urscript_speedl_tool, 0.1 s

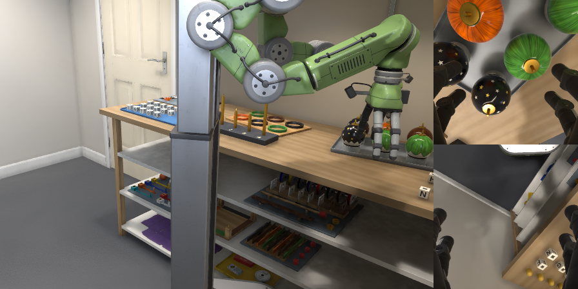R 400 272 833, 0 100 0, 12 0 99, 126, tips 18 -74 147, 18 74 147, -18 74 147, -18 -74 147. L 653 305 1340, -1 100 -1, 16 0 -99, 99, tips 18 58 146, 18 -57 147, -18 -57 147, -18 57 147. Base. Camera 478, 1 33 94, 100 -4 0

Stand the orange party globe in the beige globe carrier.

speedl(in_tool([-0.002, 0.003, 0.000, 0.00, 0.00, 0.00]), a=5) # right
rq_move(0) # right
set_thumb([0.000, 0.000, 0.000]) # right
set_index([0.000, 0.000, 0.000]) # right
set_middle([0.000, 0.000, 0.000]) # right
set_ring([0.000, 0.000, 0.000]) # right
speedl(in_tool([0.166, -0.110, 0.033, -0.03, 0.00, -0.26]), a=5) # left
rq_move(49) # left
set_thumb([0.000, 0.000, 0.000]) # left
set_index([0.000, 0.000, 0.000]) # left
set_middle([0.000, 0.000, 0.000]) # left
set_ring([0.000, 0.000, 0.000]) # left
set_base([0.000, 0.000, 0.00])
